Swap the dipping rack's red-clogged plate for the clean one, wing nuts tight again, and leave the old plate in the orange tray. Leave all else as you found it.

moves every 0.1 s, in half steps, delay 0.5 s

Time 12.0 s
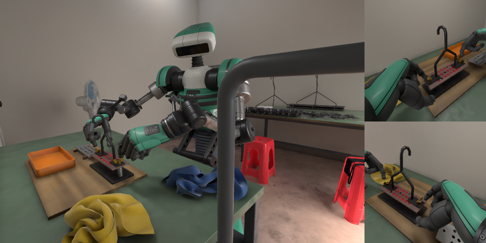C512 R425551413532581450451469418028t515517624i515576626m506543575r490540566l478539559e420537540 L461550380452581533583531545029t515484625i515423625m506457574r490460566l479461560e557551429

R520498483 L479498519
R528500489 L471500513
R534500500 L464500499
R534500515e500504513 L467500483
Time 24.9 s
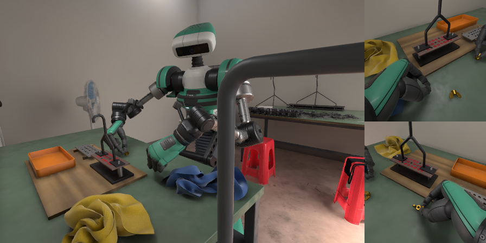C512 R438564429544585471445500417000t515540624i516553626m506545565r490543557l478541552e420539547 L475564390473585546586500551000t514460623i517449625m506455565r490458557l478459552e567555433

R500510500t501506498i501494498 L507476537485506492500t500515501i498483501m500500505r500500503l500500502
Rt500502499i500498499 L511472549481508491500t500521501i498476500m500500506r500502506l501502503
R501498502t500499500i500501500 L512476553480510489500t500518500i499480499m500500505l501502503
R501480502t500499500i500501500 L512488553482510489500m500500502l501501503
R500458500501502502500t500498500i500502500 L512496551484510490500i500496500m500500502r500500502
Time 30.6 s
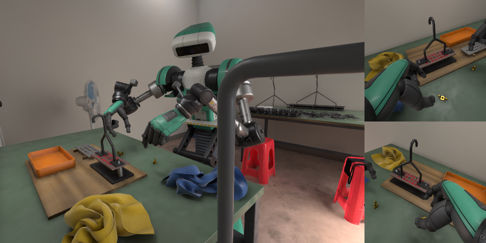C512 R438544429535589472439499420033t515514625i515579626m506544574r490540566l479539560e417532541 L475546396463586535577507564031t515485624i515420625m506457574r490460566l478462559e569555434

hold
Lt500501500
Lt500504501i501496501m500500504
Lt500511501i504487501m499495522
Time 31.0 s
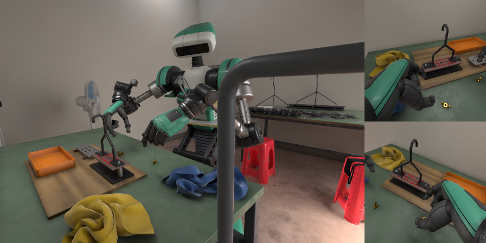C512 R438544429535589472439499420033t515514625i515579626m506544574r490540566l479539560e417532541 L475544392455582536571508570031t515485624i515420625m506457574r490460566l478462559e568556435

Lt500520500i505479500m498473543
Lt500522498i506480498m498448544
Lt500516498i506487498m501445527
Lm503463507
Lm502483500
hold
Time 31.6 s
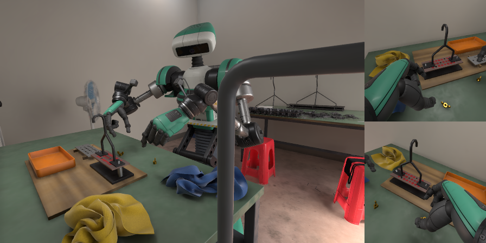C512 R438544429535589472439499420033t515514625i515579626m506544574r490540566l479539560e417532541 L475544393456582536571508570039t515490625i516415626m506457582r490460566l478462559e568556435

hold
Rt500497500i501504500m500499504
Rt500489501i503513501m499505522
Rt500481500i505519500m498524542
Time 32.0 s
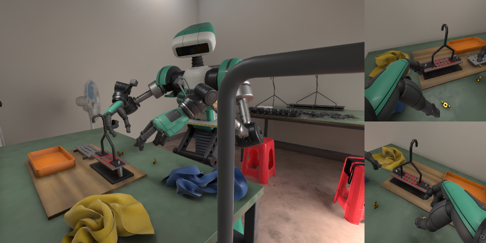C512 R438544429535589472439499420033t515514625i515579626m506544574r490540566l479539560e417532541 L475544393456582536571508570096t515512623i524394624m506397626r490460566l478462559e568556435

Rt500478498i506518499m497554544
Rt500484498i506514498m500554528
Rm503536507
Rm503516499
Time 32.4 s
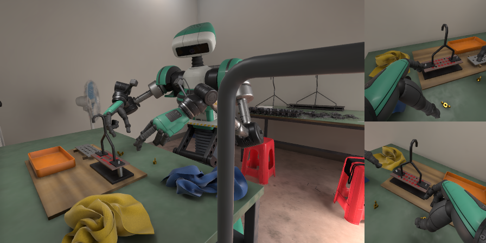C512 R438544429535589472439499420039t515510625i516585626m507543582r490540566l479539560e417532541 L475544393456582536571508570096t515512623i524394624m506394626r490460566l478462559e568556435

hold
R497498499501502502500t500502501i500494501m500497500 L497498499501498502500t500498501i500505501m500503500
R476498491502506508500t500508501i500489501m500489500 L478492496507490508500t500492501i500511501m500508500
R451496484504510513500t500511501i500486500m500487500 L458486494513480515500t500489501i500514501m500512500
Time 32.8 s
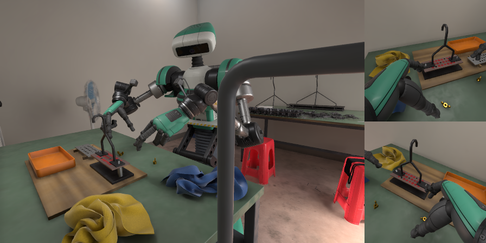C512 R438544429535589472439499420096t515488623i523605624m505600626r490540566l479539560e417532541 L475544393456582536571508570096t515512623i524394624m506394626r490460566l478462559e568556435

R432496477508514518500t500514501i500488500m500488500 L447482491516476518500t500487501i500512500m500511500
R426496477508518520500i500495500m500495500 L445482490516474518500i500511500m500511500
R430496476508516520500t500505499i500496500m500495500 L445482492516474518500i500511500m500512500
R438494482508514518500t500503498 L445482492517474520500t500497498i500511500m500512500e462504514
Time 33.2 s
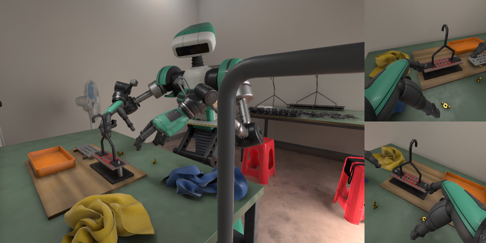C512 R437544429534590472439498421096t515488623i524602625m506602625r490540566l479539560e417532540 L475543392454581536570508571096t515511623i524398625m506395626r490460566l478462559e568556435

R463496489t500498500i500496500m500497500 L445482492517474520500t500492499i500512500m500512500e473500506
R486498496501504504500t500504500i500495500m500495500r500500498l500501498 L446484494516474518500t500490500i500512500m500512500e479496500
Rt500499500i500499500m500500501r500501500l500501500 L445488498514478517500t500489500i500512500m500513500e484494497
Rt500506500i500499500m500499500r500500499l500500499 L446498502510482513500t500489500i500506500m500511500e486494496
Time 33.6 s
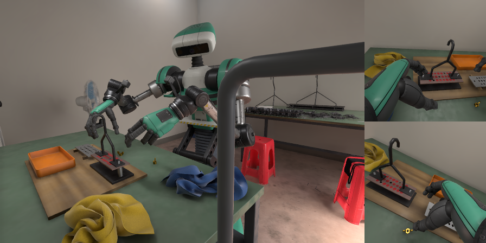C512 R423544424520594474431494428070t515504626i524589625m506589625r490540566l479539560e416529535 L463539390439570536556507583069t515496626i524414626m506410626r490460566l478462559e561558437

Rt500501500i500503500m500502500r500500501l500500501 L453508504507488508500t500489500i500504500m500506500e490494495
L461514508t500489500m500503500e491496497
L466518511501498502500t500499499i500503499m500503499e494494495
L468518512t501495499i500504499m500504499r500500498l500499499e500494492
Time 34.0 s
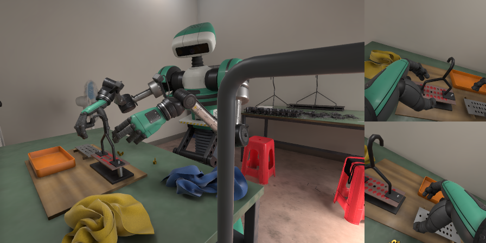C512 R416543422512596476428492431063t515506625i524584625m506585625r490540565l479539559e416527531 L450535389423556531538502592042t515487625i524431626m506428626r490460566l478462559e554557439

L482512508t500497500i500499500m500500499r500500499l500499500e501494491
Lt500495500i500501500m500501500
Lt500492498i499502499m500502499r500500498l501500499
Lt500501500i500499500m500499500r500500501l501500501
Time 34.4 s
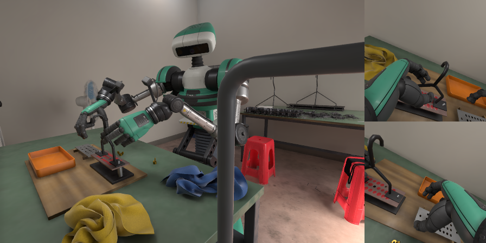C512 R416543422512596476428492431064t515507625i524586625m506586625r490540566l479539560e416528531 L441537390419552529534500594026t515475625i524435626m506434626r490460566l478462559e552556438

L500500500t500500501i500501501m500501501
Lt500500501i501501501m500501501
L499500503500502500500t500497500i500504500m500504500
Lt500495500i500506500m500505500
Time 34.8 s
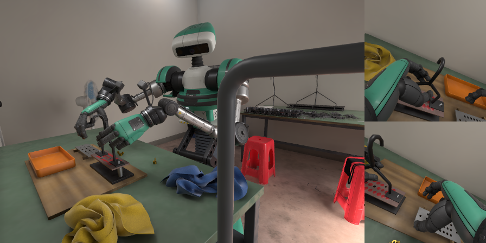C512 R416543422512596476428492431064t515507625i524587625m506586625r490540566l479539560e416528531 L438539391419551529533500594020t515472624i524436625m506436625r490460565l478461559e552555436

Li500505500m500505500
L500500500t500497500i500505500m500505500
Lt500496500i500506500m500505500
Lt500496500i500506500m500505500
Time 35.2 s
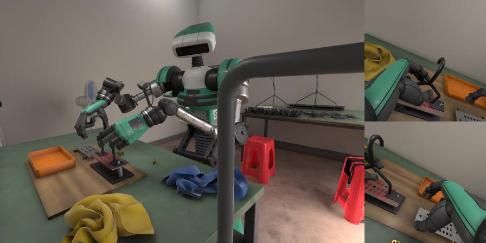C512 R416543422512596476428492431064t515507625i524587625m506586625r490540566l479539560e416528531 L438539391419551529534500594016t515469624i524439625m506438625r490460566l479461560e552555436

Lt500496500m500505500
Lt500496500
L500498500t500496500
L500492500t500496500
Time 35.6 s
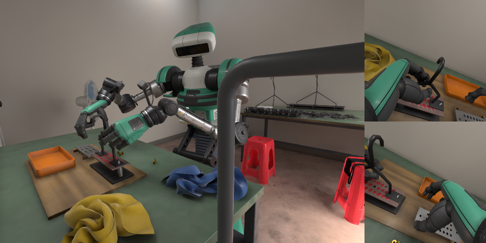C512 R416543422512596476428492431064t515507625i524587625m506586625r490540566l479539560e416528531 L438539391419551529534500594006t515466624i524444626m506444625r490460566l479461560e552555436

L500484500t500498499i499502499m500502499
L501478502t500493497i499504498m500504498r500500498l500500498
R505500494501500502500 L502474499t501489496i498507498m499507497r500500497l500500497
R524504469504502507500 L508458491t502491497m499505498
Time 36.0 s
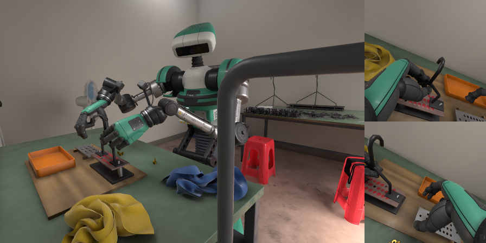C512 R416543422512596476428492431064t515507625i524587625m506586625r490540566l479539560e416528531 L438539391419551529534500594000t515461624i524449626m506449625r490460566l479461560e552555436

R544508438510502512500e524490421 L517446480t501493498r500500497l501500497
R560512416515502514500e537482396 L540456454t502492497r500500497
R564512411515502516500e549478388 L563476428t502490497m500504498l501499498
R568512408514504517500e560476389 L574490414t502488496i499506498m500505498r500500497l500500498
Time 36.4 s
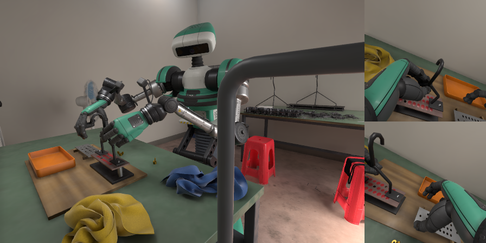C512 R416543422512596476428492431064t515507625i524587625m506586625r490540566l479539560e416528531 L438537391419551529534500594000t514459624i524450625m507450625r490460565l479461559e551555436

R565512413514504517500 L576492414t502487495m500505497l500500498
R551518430510502513500 L574496416r500499497l500500498
R536522449507502510500 L573496419i498506498l500499498
R519518473 L568496422t502488496r500499498
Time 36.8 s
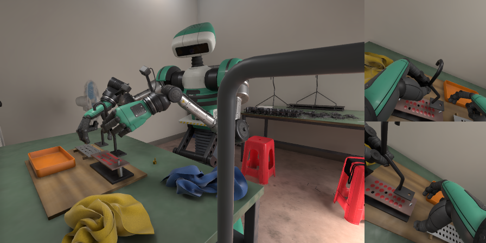C512 R424545409505598483428492431064t515507625i524587625m506586625r490540566l479539560e421526517 L443528385419552529534500594000t514460624i523451625m506452625r490460561l479461555e552551432

R508506491501500502500 L559494433r500499498l500499499
L536496460l500499499
Lr499499499
L500498500r499498499
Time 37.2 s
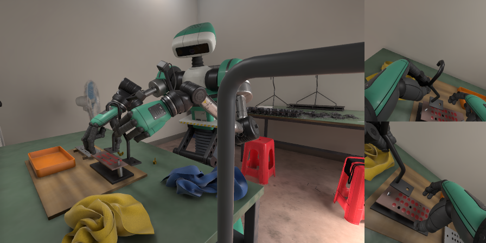C512 R436549393495600493427491432064t515507625i524587625m506586625r490540566l479539560e434521497 L459527367419551529534500594000t514459624i524452625m506452625r490460558l479460553e560548426

hold
hold
hold
L501498502
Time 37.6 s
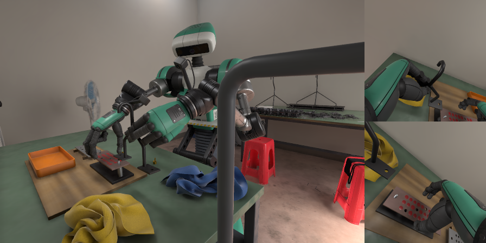C512 R438551391493600494427491432064t515507625i524587625m506586625r490540566l479539560e438520493 L469527355419551529534500594000t514460624i524452625m506452625r490458556l478459551e564544422

hold
hold
L501498502
hold
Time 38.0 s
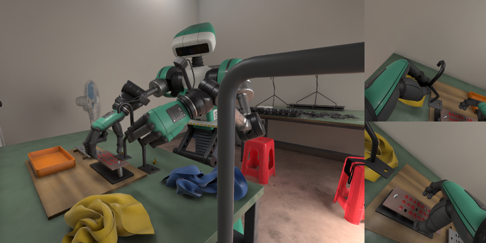C512 R438551391493600494427491432064t515507625i524587625m506586625r490540566l479539560e438520493 L468527355419552529534500594000t514460624i524452625m506452625r490457556l478458551e564544422

hold
R501512502
R503524503500498500500
R503532503
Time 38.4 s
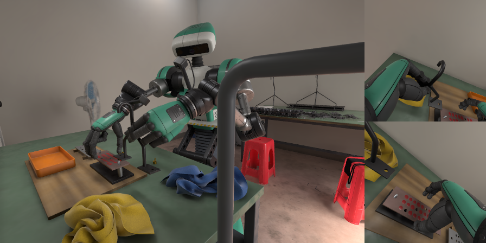C512 R438551391493600494427491432064t515507625i524587625m506586625r490540566l479539560e438520493 L468527355419552529534500594000t514460624i524452625m506452625r490457556l478458551e564544422

R503530501t500501500i500497500m500497500
R500528500t500504500i500494500m500495500
R500520500m500495500
R501512502
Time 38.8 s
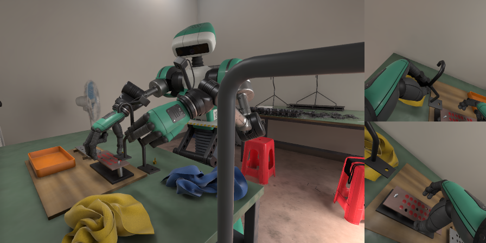C512 R438553391493600494428491432064t515507625i524587625m506586625r490540566l479539560e438521493 L468527355419552529534500594000t514460624i524452625m506452625r490457556l478458551e564544422

Rt500499500i500500501m500499500
Rt500504499i500498500m500498499l500500499
R500498500t500501500m500498500l500499500
Rt500504500i500495500m500495500
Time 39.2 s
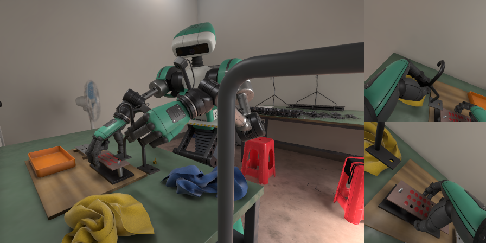C512 R438559391493600494428491431057t515510625i524582625m506582625r490540566l479539560e438524494 L468527355419552529534500594000t514460624i524452625m506452625r490457556l478458551e564544422

Rt500505500i500495500
Ri500495500m500495500l501500500
Rt500504500i500495500m500495500
Rt500499500i500495500m500495500
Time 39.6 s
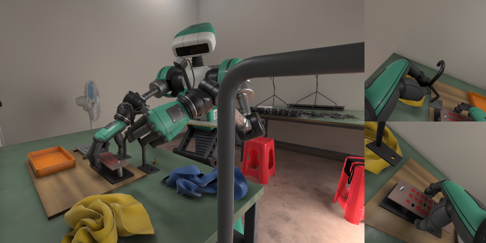C512 R438560391493600494428491431053t515512624i524580626m506580625r490540566l478539559e438524494 L468527355419552529534500594000t514460624i524452625m506452625r490457556l478458551e564544422

Ri500500499m500495500
Rt500499500i500501500m500495500
Rm500495500
Rm500495500
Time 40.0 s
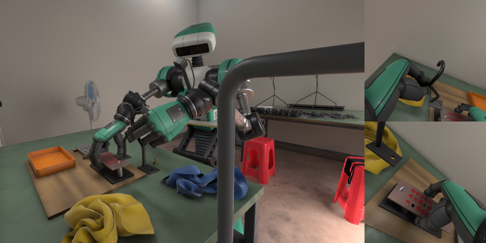C512 R438560391493600494428491431043t515517624i524574625m506574625r490540566l479539560e438524494 L468527355419552529534500594000t514460624i524452625m506452625r490457556l478458551e564544422

Rt500502500m500499500
Rt500508499i500496499m500498499r500500499l500500499
Rt501514498i499494499m500496498r500500497l500500498
Rt501517497i499492498m500493497l501500497
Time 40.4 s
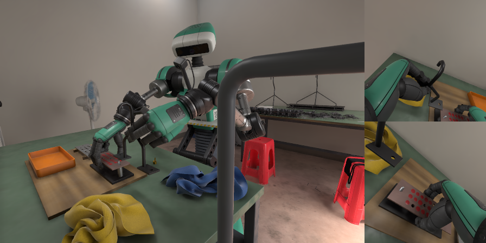C512 R438560391493600494428491431042t515515624i524574625m506569625r490540566l479539560e438524494 L468527355419552529534500594000t514460624i524452625m506452625r490457556l478458551e564544422

Rt501514498i499493499r500500497
Rt500512498i499491499m500492498r500500497l501501497
Rr500500497
Rr500500497l500500498
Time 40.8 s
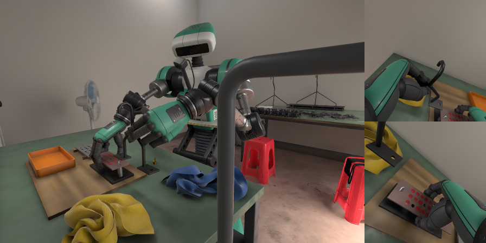C512 R438560391494600494428491431036t515519624i524573625m506566625r490540565l479539559e438524494 L468527355419552529534500594000t514460624i524452625m506452625r490457556l478458551e564544422

Rm499493498r500500497l500500498
hold
hold
R501494502t501513498r500501498l500501498
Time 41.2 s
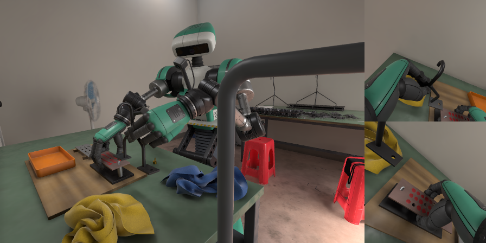C512 R438560391493600494428491431032t515522624i523571625m507565624r490540561l480539555e438524494 L468527355419552529534500594000t514460624i524452625m506452625r490457556l478458551e564544422

hold
R501494502
Rr499501499l500501499
hold
hold
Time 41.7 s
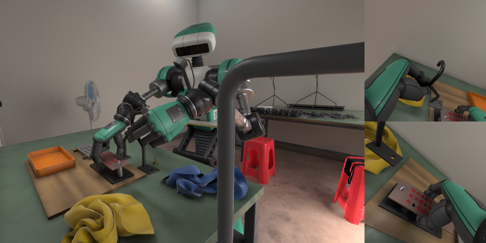C512 R438560391493600494428491431032t515521624i523571625m506564625r491540558l479540553e438524494 L468527355419552529534500594000t514460624i524452625m506452625r490457556l478458551e564544422

R501482502t500513498r500502499l500501500
R501468502 Lt503487496i498506498
R500452500
R497444503e492472496
R474440510e480470504 Lt502487495i497507497
R444446522502500499500m500496499e470476518 Lm499506497
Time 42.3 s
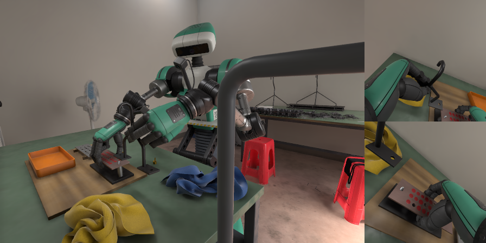C512 R438559391493600494428491431032t515521624i523571625m506564625r490542556l478541551e438524494 L468527355419552529534500594000t514460624i524452625m506452625r490457556l478458551e564544422

R417468530e461488529
R404488534501500497500e459494538 Li498507497
R398502536503500497500
R400500535503500497500
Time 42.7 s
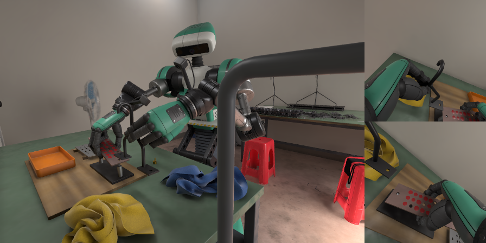C512 R437550391493600493428491431030t515522624i523571625m506562624r490543556l478542551e438521493 L469527355419551529534500594000t514459624i524451625m506452625r490457556l478458551e564544422

R400502535503500497500 Lt502488496
R398500536501500497500
R398502536501500497500
R400502535501500497500
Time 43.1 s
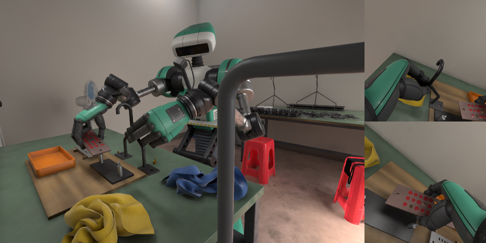C512 R420545397494600495428493431030t514522624i523571625m506562624r490543556l478542551e430518499 L468527355419552529534500594000t514459624i523451625m506452625r490457556l478458551e564544422

R402502535501500497500
R408508533501500497500e485484513
R432524525
R463536516
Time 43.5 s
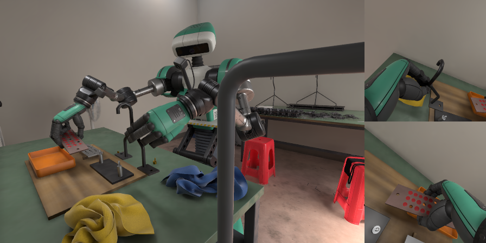C512 R396546405497600497428496431030t514522624i523571625m506562624r490543556l478542551e423517507 L468527355419552529534500594000t514459624i523452625m506452625r490457556l478458551e564544422

R489528505
Rt502512498i500491498m500497499
hold
hold
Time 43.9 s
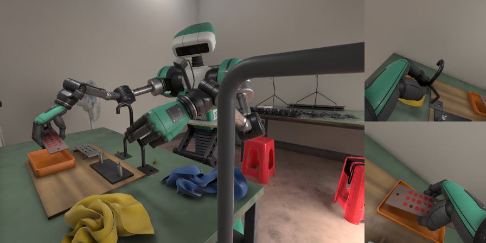C512 R378549412499600498428498431030t514522624i523571625m506562624r490543556l478542551e421515510 L468527355419552529534500594000t514459624i523452625m506452625r490457556l478458551e564544422

R501498502
hold
R501498502
R501498502
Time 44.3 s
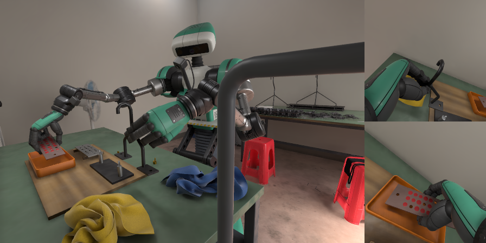C512 R376553412499600498428498431030t514522624i524571625m506563624r490543556l478542551e421516510 L468527355419552529534500594000t514459624i523452625m506452625r490457556l478458551e564544422

hold
R501498502
R501498502502500499500t503512498i498492498
hold
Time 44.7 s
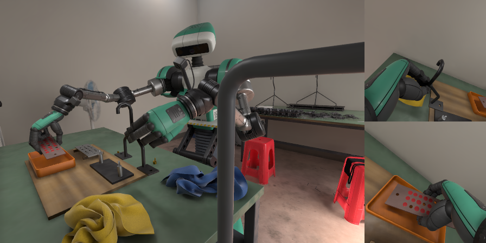C512 R376553412499600498428498431030t514522624i524571625m506563624r490543556l478542551e421516511 L468527355419552529534500594000t514459624i523452625m506452625r490457556l478458551e564544422

R502506499
R503524501
R503538503
R501542502
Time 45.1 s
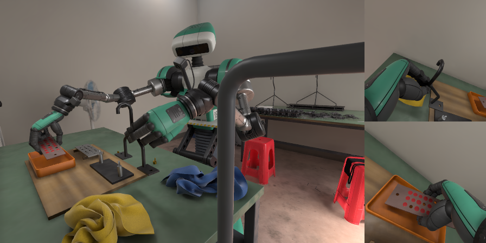C512 R376553412499600499428498431030t515522624i524571625m506563624r490543556l478542551e421516510 L468527355419552529534500594000t514459624i523452625m506452625r490457556l478458551e564544422

R500532500t500506499i500496499m500498499
R503516501t499500500i500499500m500499500
Rt500499500i500501500m500501500
Rt500499500i500501500m500502500
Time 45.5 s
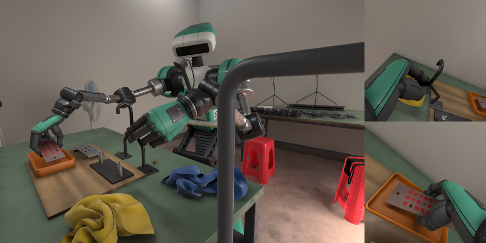C512 R376557413499600499428499431030t516522624i523571625m506563624r490543556l478542551e421517510 L468527355419552529534500594000t514459624i523452625m506452625r490457556l478458551e564544422

Rt501499500i500502500m500503500
Rt500498500i500502500m500503500
Ri499502500m500503500
hold
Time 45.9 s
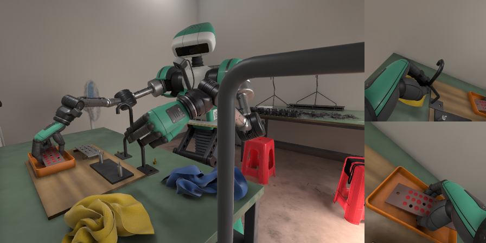C512 R376563412499600499428499431032t515520624i524572625m506563625r490543556l478542551e422520511 L468527355419552529534500594000t514459624i523452625m506452625r490457556l478458551e564544422

Rt500497500i500505500m500508500r500499502l500499501
Rt500497500i500504500m500513500r500496503l501498505
Ri501502501m500514500r500499505l500499503
Rt500500501m500510499r500499504l501498506
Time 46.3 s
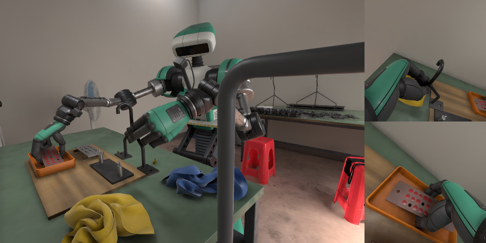C512 R376563413499600499428499431041t516516624i524576625m506568625r490543556l478542551e422520511 L468527355419552529534500594000t514459624i523452625m506452625r490457556l478458551e564544422

Rt500496500i500504500m500511499r500501505
Rt500495500m500509499r500499505
Ri500504500m500509500l500500502
Rt499493500i500502500r500500502
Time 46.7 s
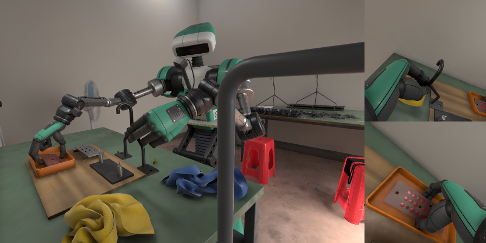C512 R376563413499600499428499431050t516514624i523579625m506578625r490541558l478540554e422520511 L468527355419552529534500594000t514459624i523452625m506452625r490457556l478458551e564544422

Rt499492500m500508501r500500501
hold
Rt499491500
Rt499490500
